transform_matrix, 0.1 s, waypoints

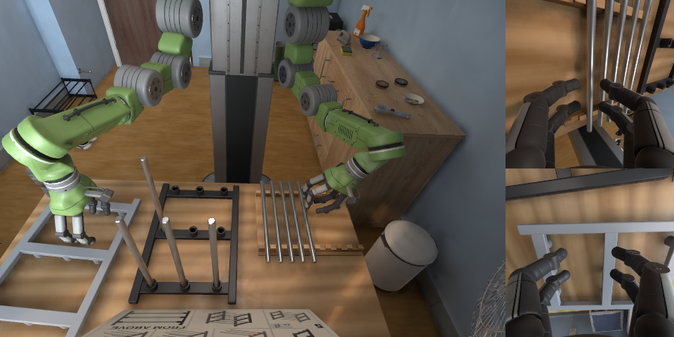R 640 -351 96, 0 0 -100, 100 -9 0, 61, tips 18 -39 147, 18 39 147, -18 39 147, -18 -39 147. L 528 219 59, 1 -50 -87, 0 -87 50, 27, tips 19 21 147, 18 -22 147, -18 -22 147, -18 21 146. Base. Camera 1008 -4 666, -71 6 -70, 2 100 6
right matrix: 0.088 0.996 -0.002 0.640 0.996 -0.088 -0.002 -0.351 -0.002 -0.002 -1.000 0.096; gripper: 0.061; thumb: 0.018 -0.039 0.147; index: 0.018 0.039 0.147; middle: -0.018 0.039 0.147; ring: -0.018 -0.039 0.147
left matrix: 1.000 0.004 0.012 0.528 0.010 -0.865 -0.501 0.219 0.008 0.502 -0.865 0.059; gripper: 0.027; thumb: 0.019 0.021 0.147; index: 0.018 -0.022 0.147; middle: -0.018 -0.022 0.147; ring: -0.018 0.021 0.146
base: 0.000 0.000 0.000

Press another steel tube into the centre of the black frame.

right matrix: 0.087 0.996 -0.005 0.640 0.996 -0.087 -0.002 -0.351 -0.002 -0.005 -1.000 0.096
left matrix: 1.000 0.004 0.012 0.527 0.010 -0.865 -0.502 0.219 0.008 0.502 -0.865 0.058; index: 0.018 -0.022 0.146; middle: -0.018 -0.021 0.146
